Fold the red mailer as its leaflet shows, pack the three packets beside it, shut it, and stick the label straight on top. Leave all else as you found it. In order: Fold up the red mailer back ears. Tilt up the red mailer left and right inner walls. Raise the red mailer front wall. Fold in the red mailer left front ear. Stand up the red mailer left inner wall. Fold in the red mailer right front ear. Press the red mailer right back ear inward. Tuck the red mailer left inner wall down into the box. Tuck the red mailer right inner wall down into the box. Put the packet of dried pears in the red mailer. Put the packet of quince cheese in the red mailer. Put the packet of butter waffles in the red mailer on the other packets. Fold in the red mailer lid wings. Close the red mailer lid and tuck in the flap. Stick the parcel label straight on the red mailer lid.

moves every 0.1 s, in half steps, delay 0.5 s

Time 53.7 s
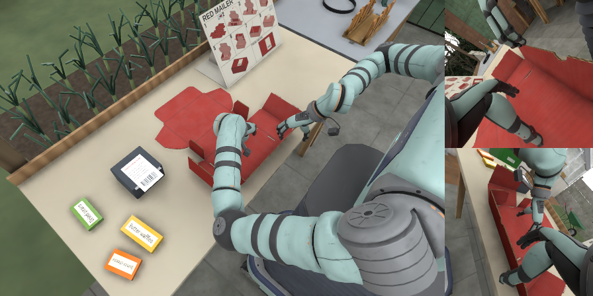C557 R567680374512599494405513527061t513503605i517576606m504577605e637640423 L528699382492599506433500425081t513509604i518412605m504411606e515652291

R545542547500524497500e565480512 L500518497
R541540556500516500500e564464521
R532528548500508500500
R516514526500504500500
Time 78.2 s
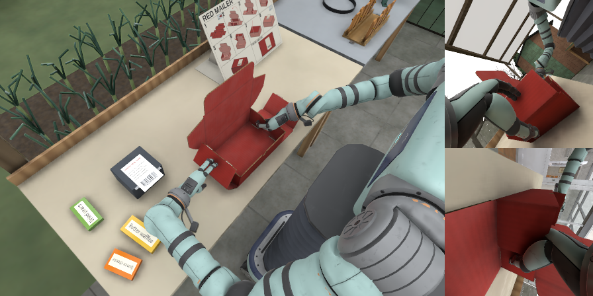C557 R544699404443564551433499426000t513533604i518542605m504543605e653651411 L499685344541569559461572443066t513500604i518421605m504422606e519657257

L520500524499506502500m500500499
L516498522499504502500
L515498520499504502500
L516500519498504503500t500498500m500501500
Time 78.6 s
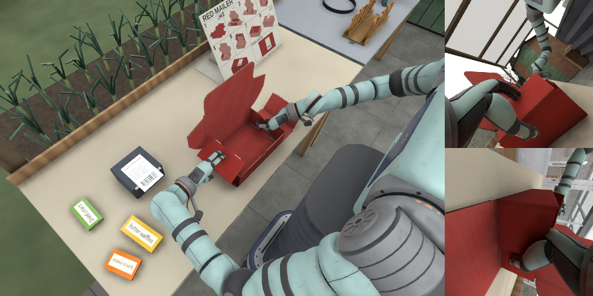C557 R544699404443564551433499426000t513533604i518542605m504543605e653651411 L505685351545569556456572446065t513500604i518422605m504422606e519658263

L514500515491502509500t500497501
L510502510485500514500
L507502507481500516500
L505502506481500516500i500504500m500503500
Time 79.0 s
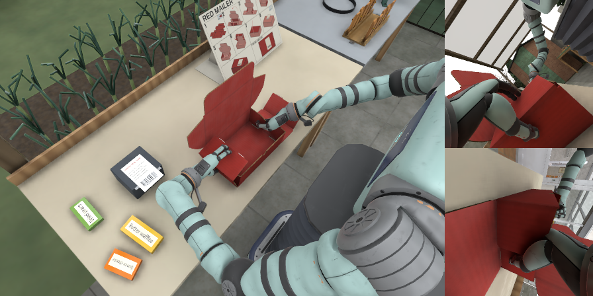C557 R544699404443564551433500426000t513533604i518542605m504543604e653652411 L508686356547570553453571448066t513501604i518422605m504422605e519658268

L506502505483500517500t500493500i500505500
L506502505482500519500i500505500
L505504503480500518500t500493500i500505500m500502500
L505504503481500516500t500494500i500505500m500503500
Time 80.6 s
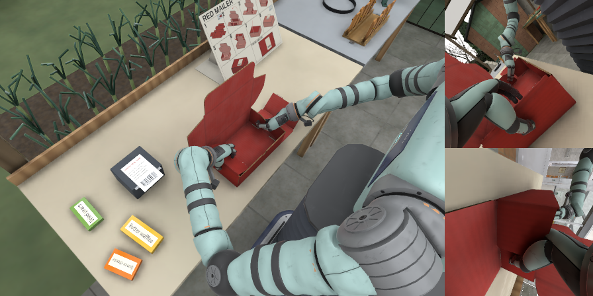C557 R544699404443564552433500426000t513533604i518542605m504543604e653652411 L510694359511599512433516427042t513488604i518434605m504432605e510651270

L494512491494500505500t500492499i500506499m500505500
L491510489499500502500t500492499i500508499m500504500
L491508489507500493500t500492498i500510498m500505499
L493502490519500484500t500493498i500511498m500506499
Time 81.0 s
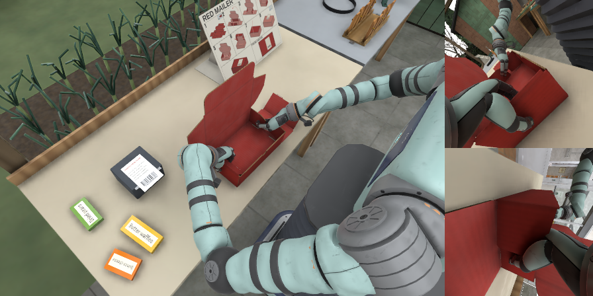C557 R544699404443564552433500426000t513533604i518542605m504543604e653652411 L510697358504600506433507426033t513483604i518439605m504436605e509650271

L494500491522500479500t500493498i500512497m500507498
L496498492522500479500t501493498i499513497m500507498
Rm500493496 L495496494524500480500t501492499i499514497m500507498
L495494494524500480500t501491498i499515496m500508498
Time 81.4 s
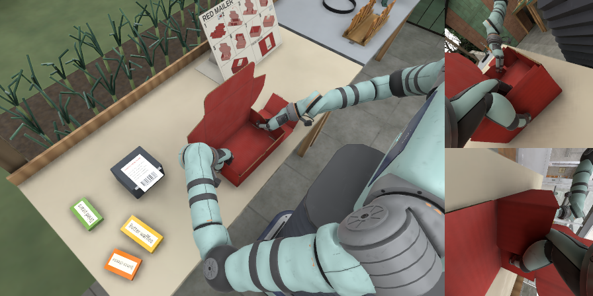C557 R544699404443564551433499426000t513533604i518542605m504543605e653652411 L508699357504600505433506426021t513474603i518441604m504440605e509650270

L496492495524500477500t501490497i500516495m500508497
Rm501494497 L496494495522500479500t501488497i500517495m500509497
L498494496517500487500t501487496i500517494
L498494496t502484495
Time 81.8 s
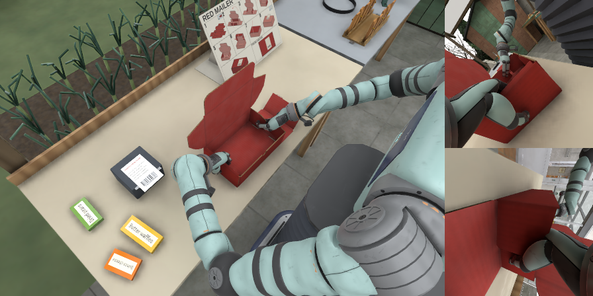C557 R544699404443564551433499426000t513533604i518542605m503543605e653652411 L508699356517597519435526429018t513472602i517443605m504442605e513654268

Lt502481493
hold
Lt502480493i498517494m500508497
Lt502479492i498517493m500508496
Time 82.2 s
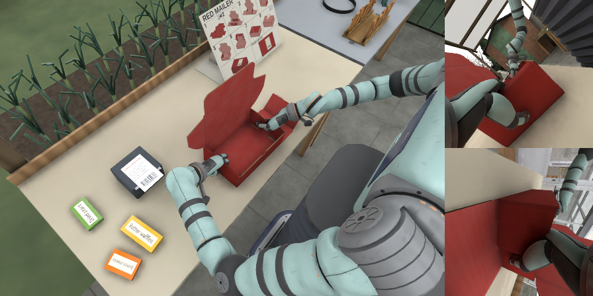C557 R544699404443564551433499426000t513533604i518542605m502543604e653652411 L508699356530590533439545434017t513474603i518445605m503444605e516656268

hold
L496504495t502480493i500516494m501508496
L495512494t502482494i500514495m501507497
L495516494502502497500t502484495i500513495
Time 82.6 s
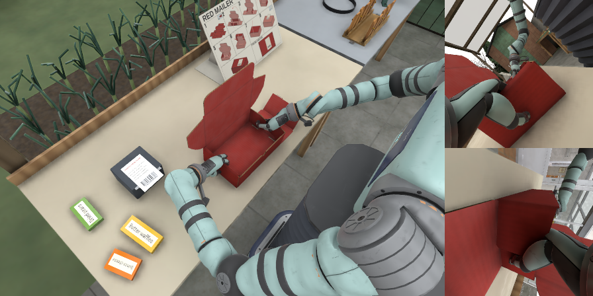C557 R544699404443564552433500426000t513533604i518542605m503543604e653652411 L508699356530589533439545434016t513474603i518446605m503445605e516656268

L496522495t502484494i500513496m500505498
Rt507525488 L496524495500500500500t502485495i500512496
L498526496495500504500
L498528496495500504500t501487496i499512497
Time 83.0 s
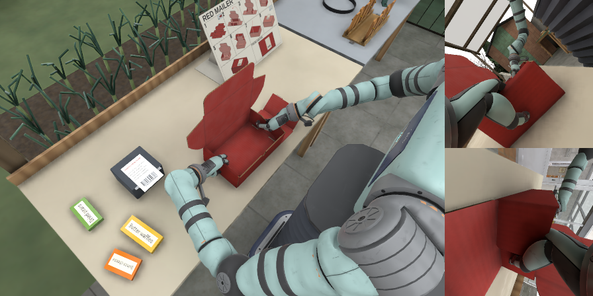C557 R544699404443564552432499426000t513533604i518542605m503543604e653652411 L508699356530589533439545434016t513473603i518445605m504445605e516656268

L500530497495502504500m500504499
L501532498494502505500t501489497i499509498
L501534498494500505500m500501500
L502536501495500504500t501491498
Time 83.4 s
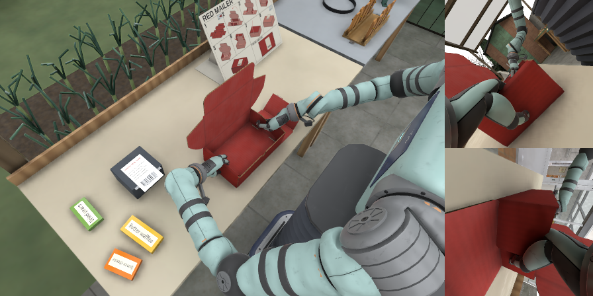C557 R544699404443564552432500426000t513533604i518542605m503543604e653652411 L507700355526592529438539432012t513471602i518447604m504446604e515655268

L502536501495502504500
L503536502
hold
hold
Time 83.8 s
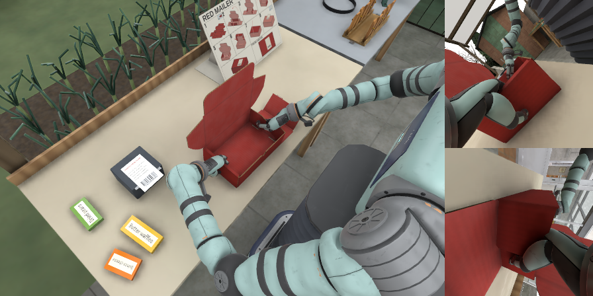C557 R544699404443564552432500426000t513533604i518542605m503543604e653652411 L507701355519595523436530429005t513468601i517450603m504449603e514654268

R498504503496500495500t505519491i498486493m501495497 L502516501501502496500
R498502503491502489500t502507498i499495498m500498499 L500500500503504495500t501494499i500504499
R497500505489502487500t500499500i500501500m500501500 L499494502501504498500t501498500i500502500
R498498503488500486500t501499500i500501500m500502500 L502488501499502502500t500500499i500499500m500499500
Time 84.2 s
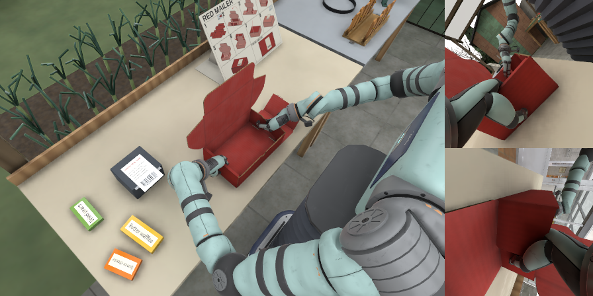C557 R544699404443564552432500426000t513533604i518542605m503543604e653652411 L507702355517596520435527429005t514467601i517450603m504449603e513654269

R499498502488500486500t501499500i500502500 L503486500495500504500t500501499m500498500
R500494500488502486500t501498500i500502500m500503501 L503486500493500507500t500501499i500498499m500498500
R501492498488502486500t501495500i500508500m500506501 L504488501491500509500t500502500i500498500m500497500
R501488498488502486500t500489500i500514500m500512501 L504484501491500509500t500503500i500497500m500497500
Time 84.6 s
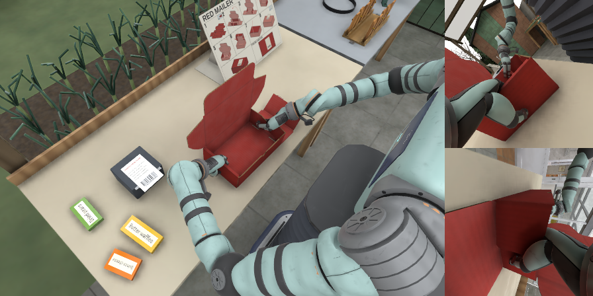C557 R544699404448570548432500427000t512531604i518543606m503544604e651649415 L507701355518597519433526430006t514468601i517450604m504449603e512653268

R503468495488502486500t500489500i500515500m500513500 L503460500493500507500m500497500
R506446492487502488500i500510500 L503434500494500505500t500503501i500497500m500497500
R509436491487502488500t500497500m501505500 L503422500494500505500t500506502i500496501m500497501
R512436494487504488500i500501500m501501500 L506426502494502505500t500508503i500495502m500496502
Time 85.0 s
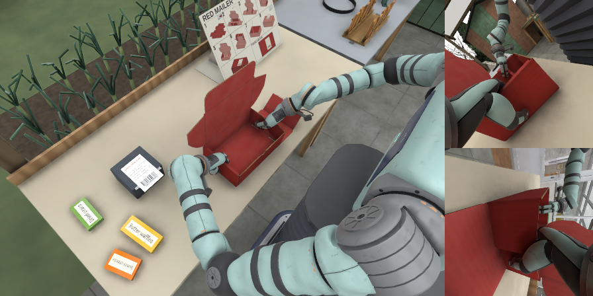C557 R544698404458581541431500428008t513527604i518548605m503549605e646644420 L507698356512599513432517429012t513471601i517447604m504446603e510651268

R519444504485506487500t500497500i500503499m501504500 L524454522494502505500t499513502i500490501m500491501
R530456519482510484500i500503500 L545486544494500505500t499516502i500486501m500486501
R543478536478514482500 L553500553494500505500t500516501i500485500m500485500
R551496546478514482500 L552506552494500505500m500490500
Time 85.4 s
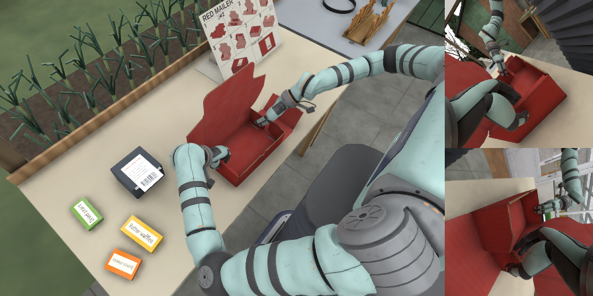C557 R545687402466588533430500429029t513518604i518560606m503560605e644635426 L507685356506600507432510428021t513476602i517443604m503442604e505645267

R553504550477516484500 L542526540495500506500t500506500
R555506550477516484500 L529548525
R554506548477516484500 L513562512
R551510546477514484500 L504566501500500500500t500501500
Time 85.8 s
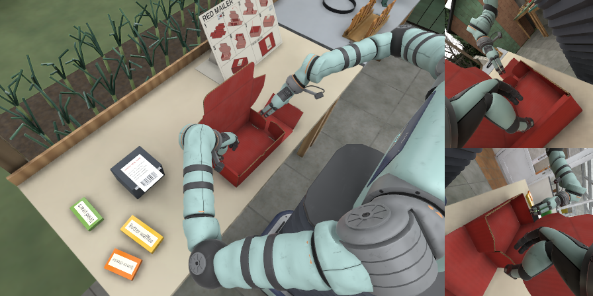C557 R552680406478595524425499434035t513516604i518563605m504563605e647624431 L514681363503600503431504428049t512491605i517429606m503429605e503643275

R537528531479504495500 L501556496
R520546517481494506500 L500542497
R506554505483490513500 L500532497
R499550494488490516500 L500524497
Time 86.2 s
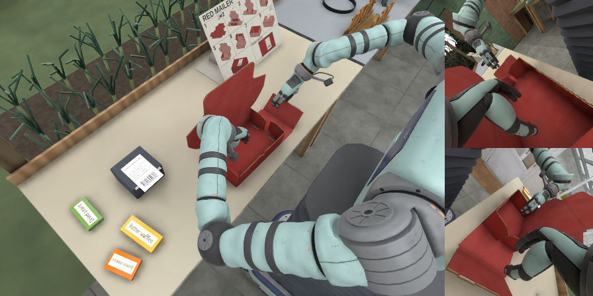C557 R564682418492599508417498444035t513516604i518563606m504564605e655616433 L521691370500600500431500428059t512497605i517425605m503425605e507647283

R497528493495494511500 L500522497
R499506494 L501520498
L501518496
hold
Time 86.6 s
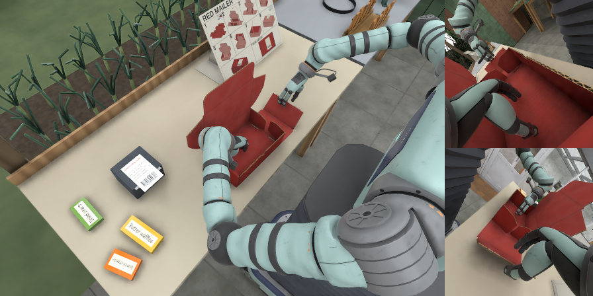C557 R569691422491599493418488444035t513516604i518563606m504564605e657623430 L521702370500600500431500428060t512497605i517425605m503425605e511651284

Lt501498500i501498500m500498501
Lm500497501
Rt500503500i500497500m500498500
Rt500505500i500494500m500496500 L499518494t501497500
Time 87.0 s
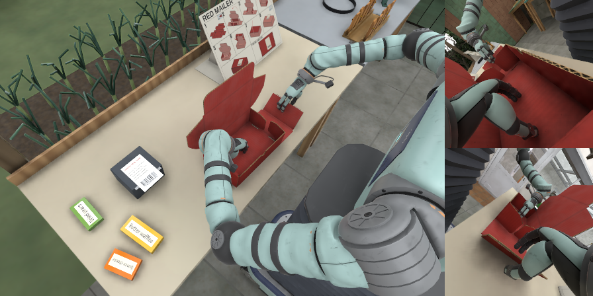C557 R569695421486598490421483442035t513516604i518563606m504564605e657628428 L521704371500600501431501428060t512498604i517426605m503426605e512651284

Rm500496500 Li501498500m500497501
Rt500504500i500494499m500496500 Li501498500m500496501
Rt500503500i500494499m500496500 Lt501497501m499496502
Rt500503500i500495500m500496500
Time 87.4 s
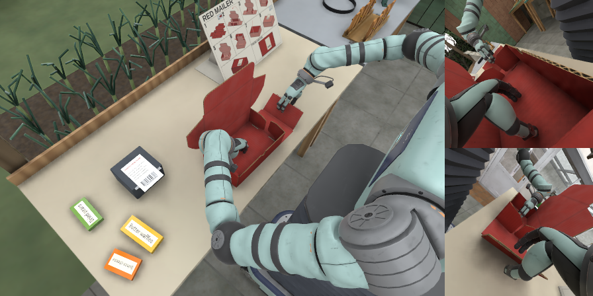C557 R569695421486599490421483442034t513516604i518563606m504564605e657628428 L521704371500600501431501428060t512498604i518425605m504426605e512651284

Rt500503500m500496500 Lt501496501i500498501
Rt500504500i500497500m500496500
Ri500495500m500496500 Li500499500m499495502
Rt500504500m500496500
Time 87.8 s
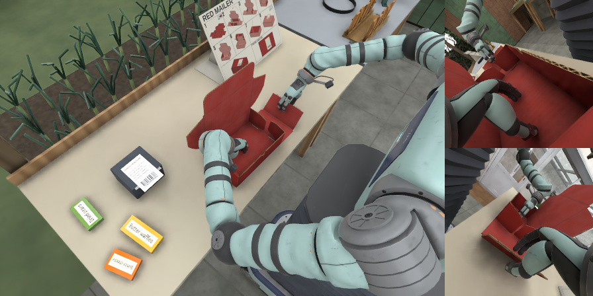C557 R569695421486599490421483442022t513521604i518554605m504558605e657628428 L521704371500600501431501428061t513498604i518425605m504425605e512651284

Rt499504500i500495500m500496500 Li500497499m500497501
Rt499504500i500495500m500496500 Lt501492500i499502500m500501500
Rt500504500i500495500m499496500 Lt501488500i499506501m500503500
Rt500504500i500495500m499496500 Lt501487500
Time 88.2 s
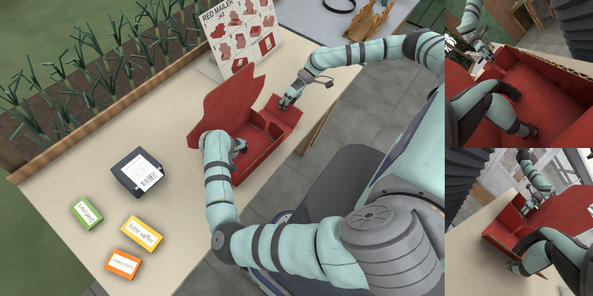C557 R569695421486599490421483442015t513525604i518551605m504554605e657628428 L521704370500600501431501428061t512498605i518424606m504425605e512651284

Rt500499500i499500499m500495500 Lt501489500i500505500
Rt500504499i499496498m500499499 Lt500493500i500504500m500501500
Rt501513496i499491496m501497498 Lt500496500i500503500
Rt502521492i499487495m500495497 Lt500498500m500500501
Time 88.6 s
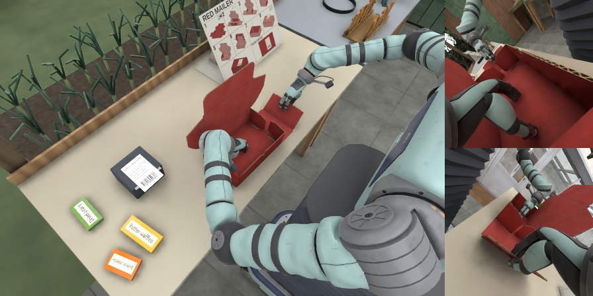C557 R569695421486599490421483442006t513529604i518546606m504549605e657628428 L521704371500600501431500428061t512498604i518423605m504426604e512651284

R498496499500498500500i499486494m500493496
R490480493501492498500m500492496 Lt500500501i500502500m500499501
R481462486502486497500t502515494
R477456481505484494500t501516493m501494497
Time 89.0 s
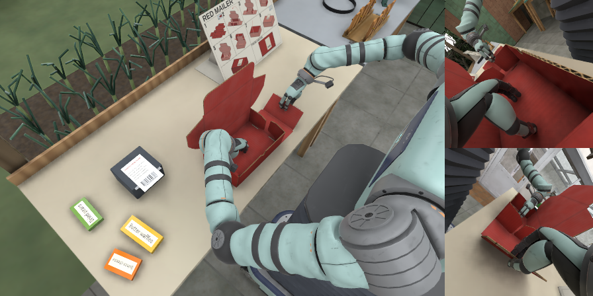C557 R569695421486598490421483442004t512530604i518545605m503548605e657628428 L521704371500600500431500428057t513495604i518423605m504426604e512651284

R475456477506486492500m501496498 Li500501500
R471458472507488490500 Lt500501500
R468458469510490490500
R467460467511492488500i493487493m500497499 Lm500498501
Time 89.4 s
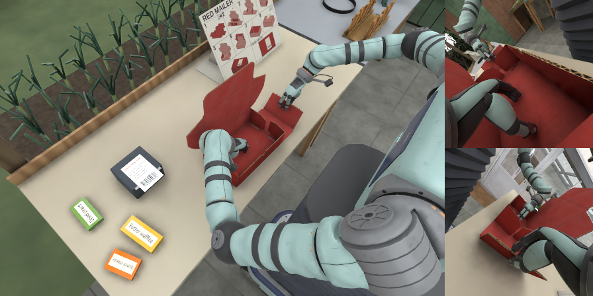C557 R567691420487599490424483437000t514532604i523542605m503546604e655626429 L521704371500600500431500428057t513495604i518424605m504427605e512651285

R467466467511494488500
R464470464514496488500
R464474462515496486500
R460478459515498486500
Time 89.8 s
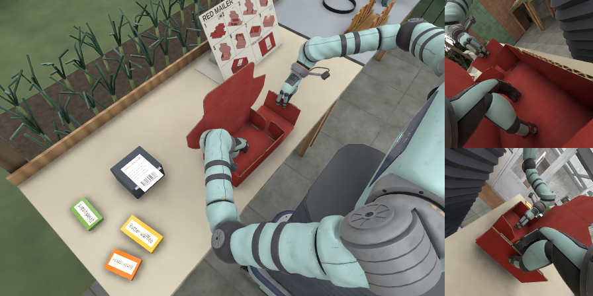C557 R561683414494600495429492430000t515533603i523543605m504545604e648621432 L521704371500600500431500428057t513495605i518424605m504427605e512651285

R460484459513500485500
R460488459513500485500
R462492460513500489500t500510496i496487494m500497498
R477496476506500495500t500503499i498496499m500499500
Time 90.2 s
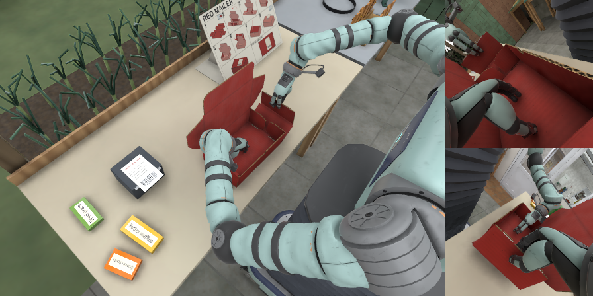C557 R555677407504600505432506427000t515534603i521544605m504545604e637616434 L521704371500600500431500428057t513495605i518424605m504427605e512651285

R495498497498500499500t500499500i500501500m500501500
R509500509495500504500t500499500i500501500m500502500
R516500516493500507500t500499500i500502500m500502500
R519500521491500509500t500498500i500502500m500503500
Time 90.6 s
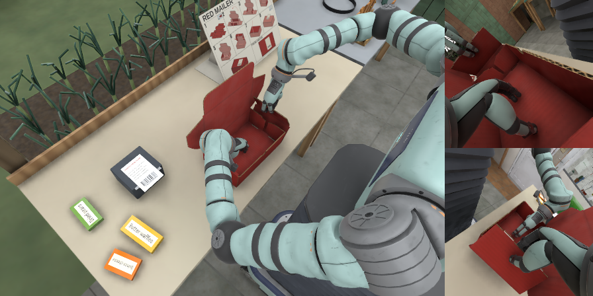C557 R547674399514598516433521429000t515534603i521544605m504545604e622614433 L521704371500600500431500428057t513495604i518424605m504427605e512651285

R521500522491500509500t499494500i501507499m500506500
R516486516490500507500t498485501i500514500m500511501
R507470507491500506500t498484501i499513500m500511501
R502462504494498505500t499490501i498508500
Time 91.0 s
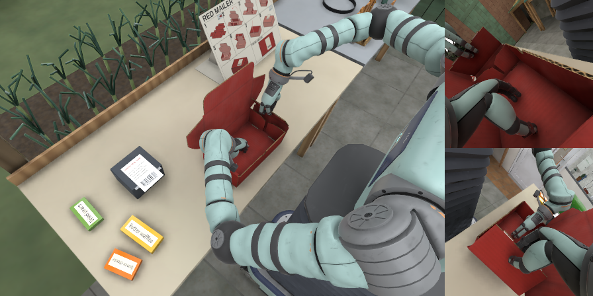C557 R548674400512598513433518428002t515532603i521546606m504547604e624614434 L521704371500600500431500428057t513495604i518424605m504427605e512651284

R502464504494500505500t500497500i497503500
R502476501t500501500
Rt500502500
hold
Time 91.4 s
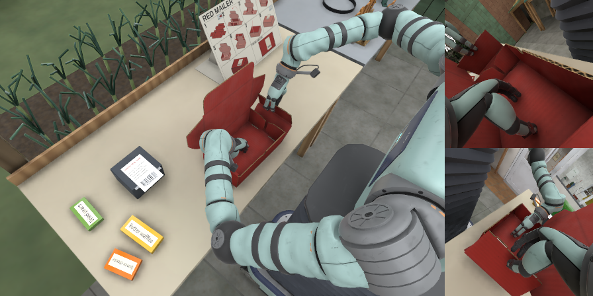C557 R552671404505600506432508427029t513517604i521559606m504559605e632614435 L521704371500600500431500428057t513495604i518424605m504427605e512651284

hold
hold
hold
R498498496
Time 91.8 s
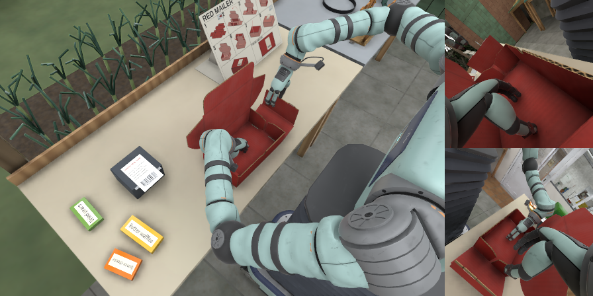C557 R552667404503600504432505427031t513517604i518561606m504561606e635612435 L521704371500600500431500428057t513495604i518424605m504427605e512651284

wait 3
R515508513490502510500t500495500i500505500m500506500
R529516528483506520500t500489500i500511500m500511500
R537516534481510523500t500484500i500516500m500516500
R537516534481510523500t500486500i499513500m500513500
R535518533481510523500
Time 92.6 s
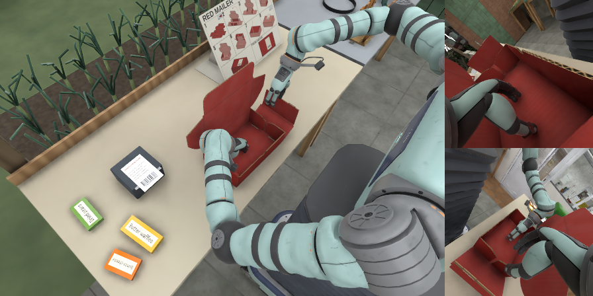C557 R552667404503600504432505427030t513518604i518561606m504561606e634612435 L521704371500600500431500428057t513495604i518424605m504427605e512651284

R534518532478510524500
R534520532479508522500t500499500
R535520530481508523500
R533520529481510523500
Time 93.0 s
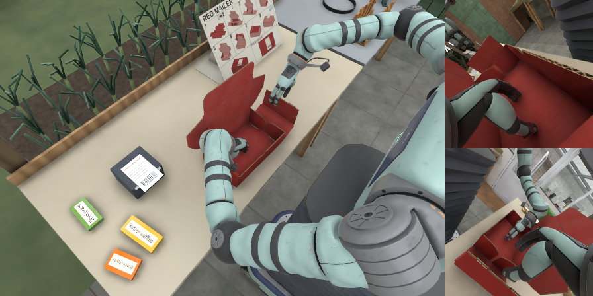C557 R558670409489599492429486431055t513506605i518574606m504574606e650617433 L521704371500600500431500428057t513495604i518424605m504427605e512651284

R530520527481510523500
R523526519481510523500e520564455
R511536508483510524500e507578446
R499544494484510523500e493582441
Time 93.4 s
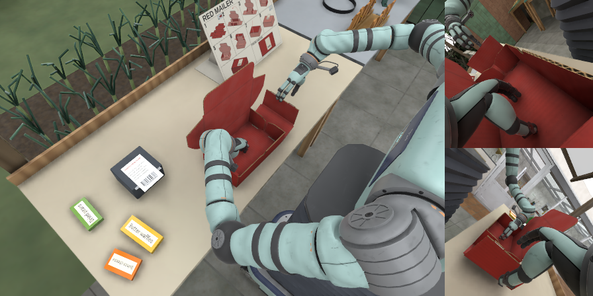C557 R566674416471593477429463441066t513500605i517578606m504579606e663625427 L521704371500600500431500428057t513495604i518424605m504427605e512651284

R489546485486508519500e482578440
R491528486492504511500e485548460
R495508494498502503500
hold
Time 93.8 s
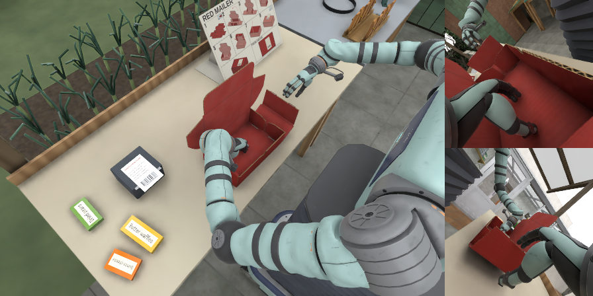C557 R572680422452581467433442453066t513500605i517578606m504579606e668639417 L521704371500600500431500428057t513495604i518424605m504427605e512651284

hold
R483496490499494502500e484512496
R468494479497490505500e467522491
R465494473498490503500e467522488
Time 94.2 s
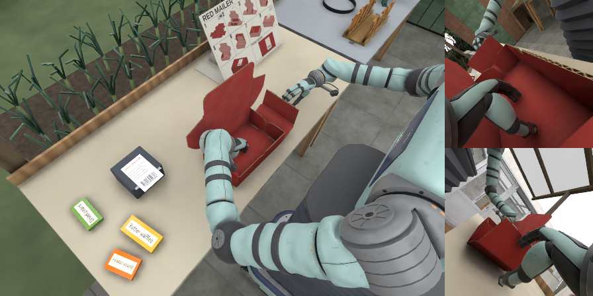C557 R570687419441571463439430462066t513500605i517578606m504579606e665650409 L521704371500600500431500428057t513495604i518424605m504427605e512651285

R467490471499490502500e469520488
R467490471500490500500
R468492469501492498500i501501499
R468494469500492500500
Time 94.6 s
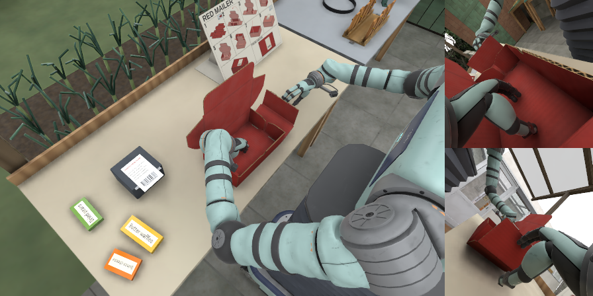C557 R568687418441570461441429461066t513500605i517578606m504579606e661652408 L521704371500600501431500428057t513495604i518424605m503427605e512651284

R467496471500490500500
R467498471500488500500
R468502472500488500500t500501500i500499500
R470504473501490498500m500499500
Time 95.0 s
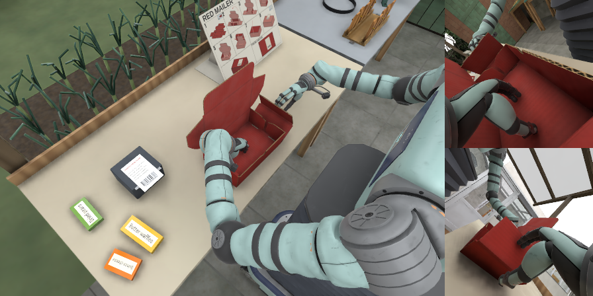C557 R561685412443569456445428457066t513500605i517578606m504579606e655655406 L521704371500600500431500428057t513495604i518424605m504427605e512651285

R470502476503492500500
R476502478503494500500
R478498479501496498500
R478498482501496498500m499500499
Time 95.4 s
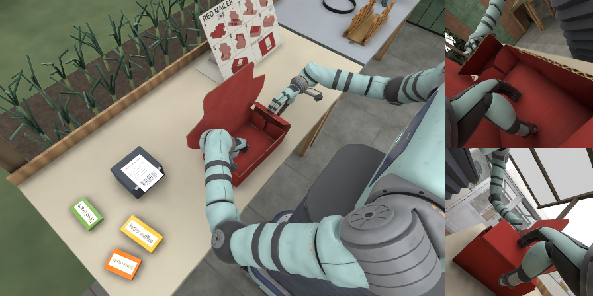C557 R554685405447569451449428453066t513500605i518579605m504579606e648656407 L521704371500600500431500428057t513495604i518424605m504427605e512651285

R478500482502496497500t500501500m499499499
R483500486509498491500
R490502490516500484500t499502500
R493504493519500484500
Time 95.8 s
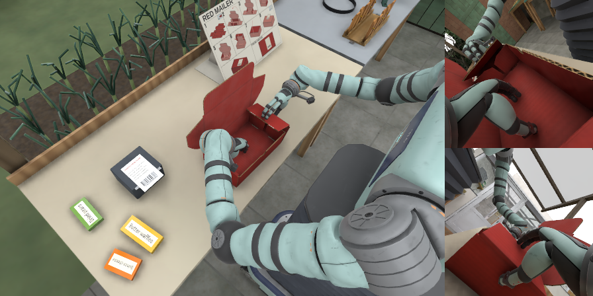C557 R549686400450570449452428450065t513500604i518578605m504578606e642657407 L521704371500600500431500428057t513495604i518424605m504427605e512651285

R492502494519500484500i500496500m501497500
R492502494518500481500t500507501i500493501
R495504494518500481500t500508501
R496504495520500482500t500508500i499495500m500498500
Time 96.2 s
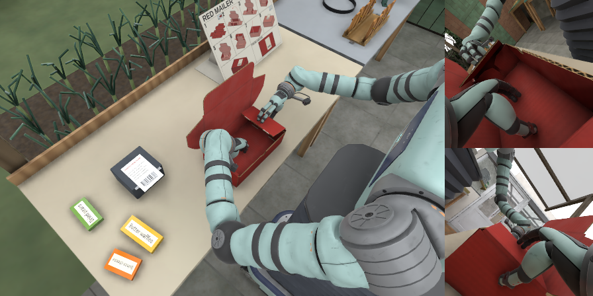C557 R545687397455575451449434445065t513501604i518578605m503578605e640656408 L521704371500600500431500428057t513495604i518424605m504427605e512651285

R495504497520500482500
R495506497517500483500i500496500m500498501
R497510498515500486500t500506500i500495500m500497501
R497514498514500488500i500494500m500497500
